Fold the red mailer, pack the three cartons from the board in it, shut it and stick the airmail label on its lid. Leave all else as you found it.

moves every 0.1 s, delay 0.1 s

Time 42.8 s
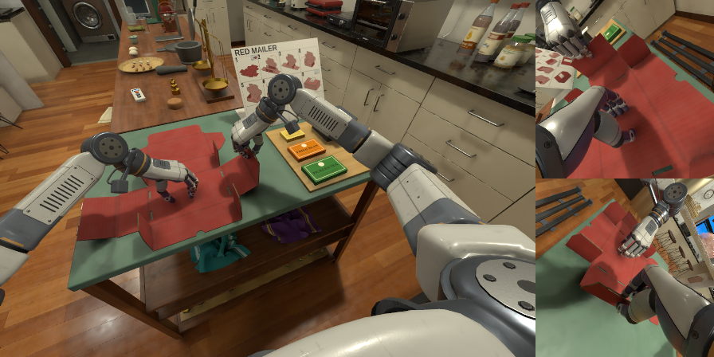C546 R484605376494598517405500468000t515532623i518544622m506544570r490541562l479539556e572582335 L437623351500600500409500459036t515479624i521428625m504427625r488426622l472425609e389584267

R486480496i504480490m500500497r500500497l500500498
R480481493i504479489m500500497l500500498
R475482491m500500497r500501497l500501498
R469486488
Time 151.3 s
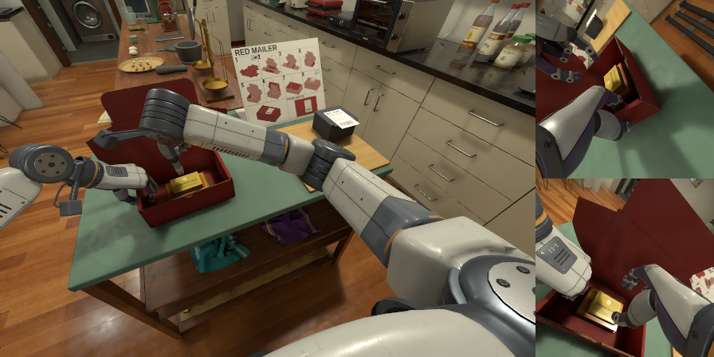C546 R441592356496600508455491589048t515515625i523577626m507578625r490540566l479539560e531578337 L416616341488599512417496445005t514461623i523442625m507440625r490457556l478458551e374578248

R499441502508500504500t500502500i500495500m500495500e494466506
R499442502508500504500t500503500e499457507
R499443502508500504500t500502499m500498499l500500499e499457505
R498447502507500504500t501508498i500496499m500496499r500500498l500500498e498466502
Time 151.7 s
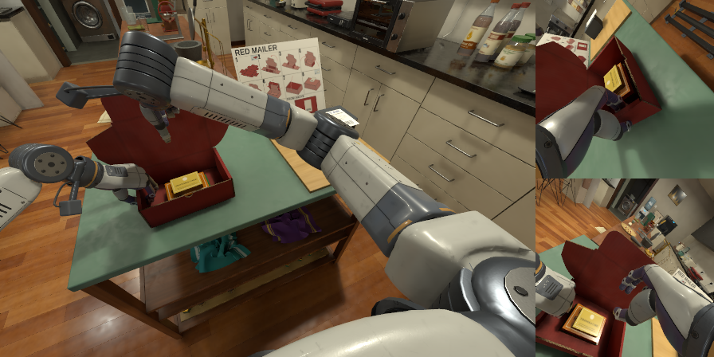C546 R440567357490597520456478587034t515521625i523570626m507570625r490540566l479539560e529563340 L416616341488599512417497445005t514461623i523442625m507440625r490457556l478458551e374578248

R496454506506500503500t500501500i501500500m499500500r500499500l501500500e499466500 Le500501499
R494462512506500503500i500501500m500501501r500500501l500500501e499467499 Lt503486495m499506498
R490476522r500500501e496478498
R486490530i500501500
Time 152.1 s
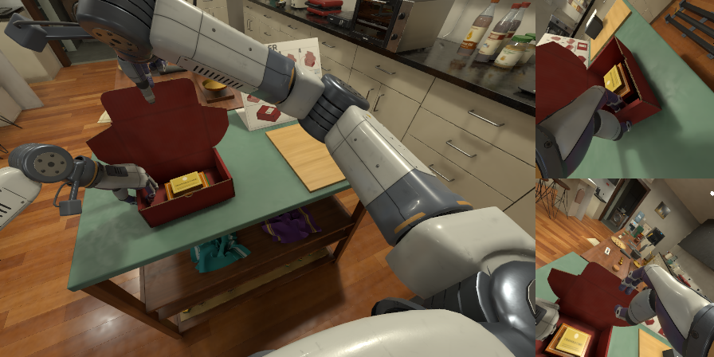C546 R439546360485594530458467584030t515524624i524569625m506569625r490540566l479539559e529548340 L416615341488599512417497445005t514461623i523442625m507440625r490457556l478458551e374578249

R483503532
R485514529
R490526519
R496532510
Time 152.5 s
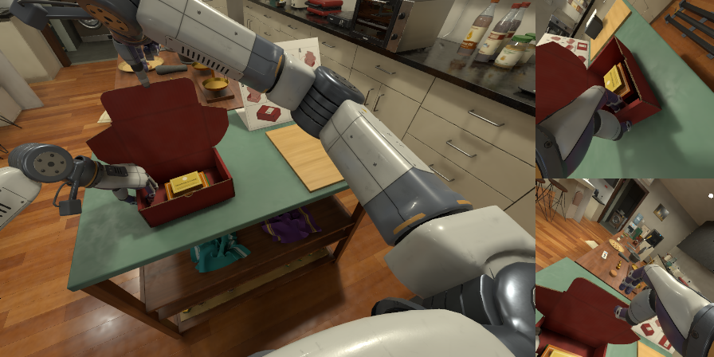C546 R432546372485594530457467584031t515523624i524570625m506570626r490540566l478539560e525547339 L416615341488599512417496445005t515461623i523442625m507440625r490457556l478458551e374578249

R499532504
R500526501
R499514500
hold
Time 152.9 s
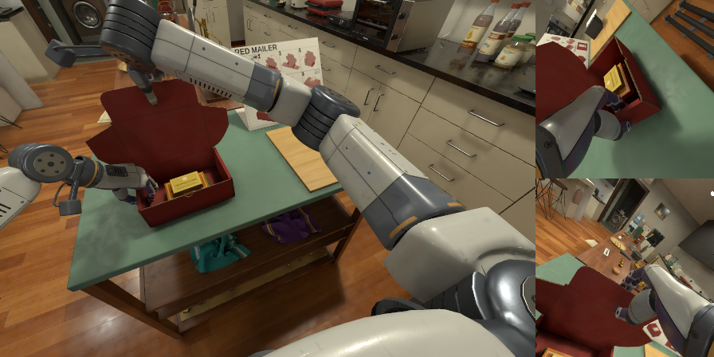C546 R431558375485594530458466584031t515523624i524570625m506570626r490540566l478539560e526554340 L416615341488599512417496445005t515461623i523442625m507440625r490457556l478458551e374578248

hold
Rt500505500i500495500m500494500
hold
Rt500505500i500495500m500494500
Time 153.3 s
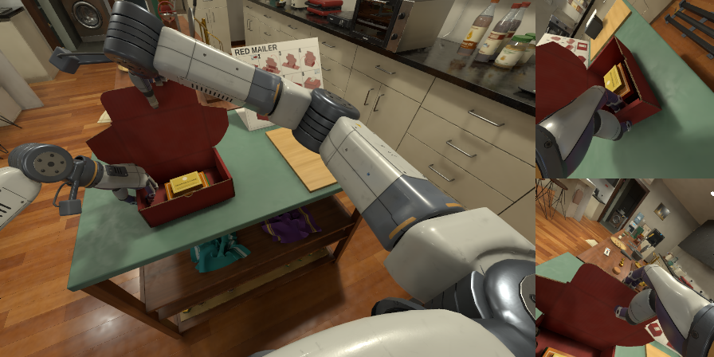C546 R431559375485594530458466584026t515526624i524567625m507567626r490540566l478539560e526555340 L416615341488599512417496445005t515461623i523442625m507440625r490457556l478458551e374578249

Rt500504500i500495500m500494500
Rt500504500i500495500m500494500
Rt500504500i500495500m500494500
Rt500504500i500495500m500494499
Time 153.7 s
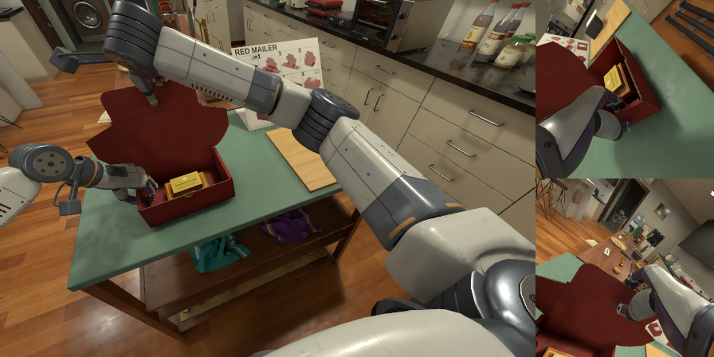C546 R431559375485594530458466584014t515531624i524561625m506559626r490540566l478539560e526555340 L416615341488599512417497445005t515461623i523442625m507440625r490457556l478458551e374578249

Rt500505500i500495500m500494499
Rt500505500i500494500m500494500
Rt500505500i500494500m499500500
R500501500501500500500i500495500m500501500
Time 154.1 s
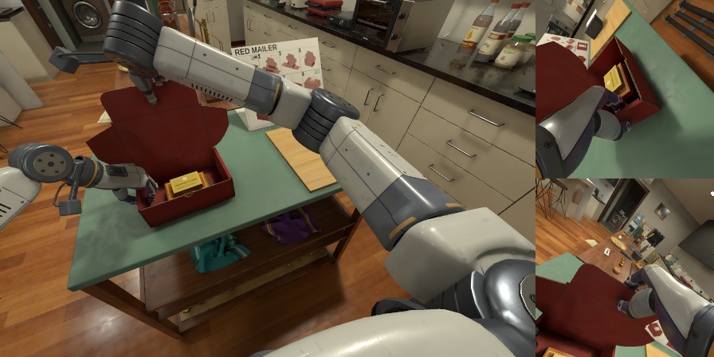C546 R431559375485594530458466584002t515536625i524554626m507553626r490540566l478539560e526555340 L416615341488599512417497445005t515461623i523442625m507440625r490457556l478458551e374578249

R501503498506500503500t501510497i498496498m499494497r500500499l501500499
R503505496511500506500t502520491i497491495m499489494r500500497l501500497e513510503
R504507495513500507500t503528486i497488493m499486492e515512503
R503507495513500507500t503526487i497488494r500500497l501500497e513513502 Li500504499m499507497
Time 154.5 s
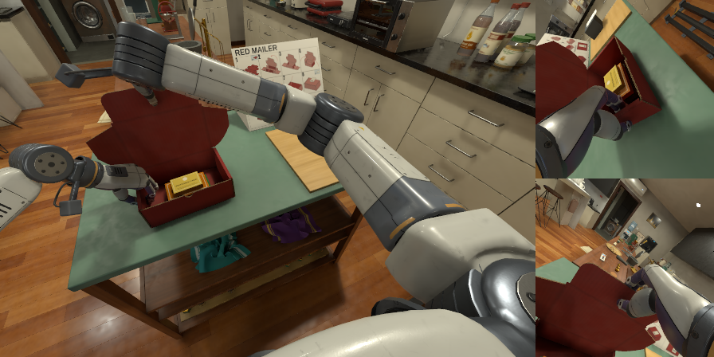C546 R432560374479589540460455580000t515539624i523552625m505552625r490540564l479539558e529558341 L416616341488599512417497445005t515461623i523442625m507440625r490457556l478458551e374579249

R503508495513500506500t503526488m500486493r500500497e513512502
R503508496513500507500r500500497l500500498
R503509496514500507500r500500497l500500498
R502509497514500507500
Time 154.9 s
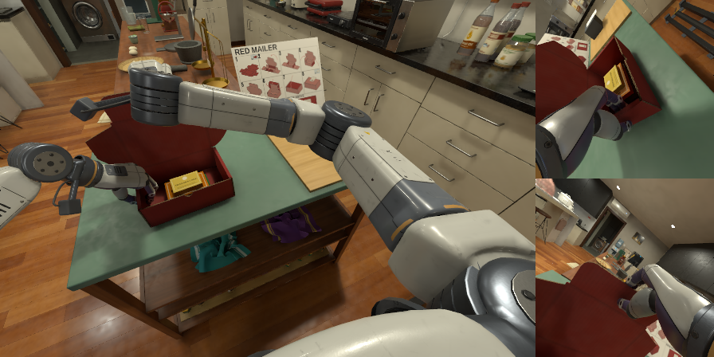C546 R433560371471577557465436569000t515539623i523552625m509552625r490541561l479540555e534561342 L416615341488599512417497445005t514461623i524442625m506440625r490457556l478458551e374578249

R502510497514500507500t503525489i498487495r500501497l500501498
R502511497514500508500
R502511497514500508500
R501512497515500508500m496485492r500501498l500501498e506516497
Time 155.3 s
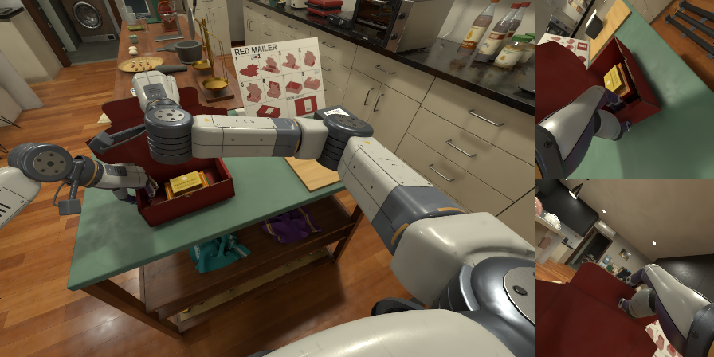C546 R434561370464560572473420554000t516540623i524553625m509552625r490541558l479540553e538568341 L416615341488599512417496445005t514461623i524442625m506440625r490457556l478458551e373578249

R501512498515500507500e506514497
R501512498515500507500e505514497
R501513498515500507500
R501513499514500507500
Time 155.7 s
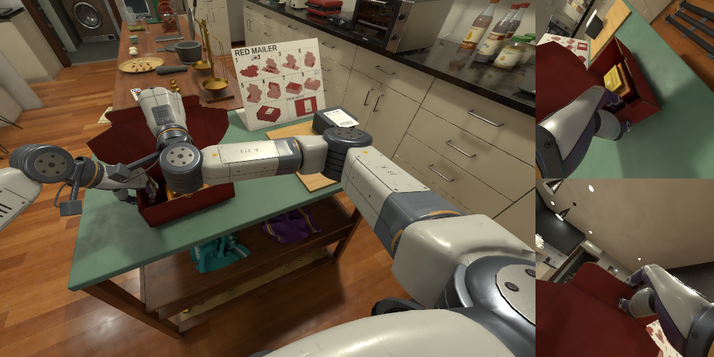C546 R435563368459538583483408534000t515540623i525553625m506552626r490542557l478541551e540574340 L416616341488599512417497445005t514461623i524442625m506440625r490457556l478458551e374578249

R501512499513500506500
R500512500512500506500
R500513500512500506500t503523489m499484490r499501499
R500514500511500505500e498508497
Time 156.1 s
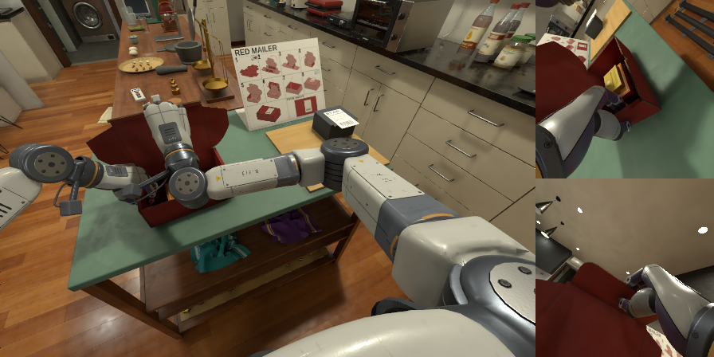C546 R435565367456517588493402516000t515540623i525553625m506553626r490542557l478541551e541580339 L416616341488599512417497445005t514461623i524442625m506440625r490457556l478458551e374578249

R500516500510500504500
R500518501509500504500
R499521502508500504500
R498520504507500503500
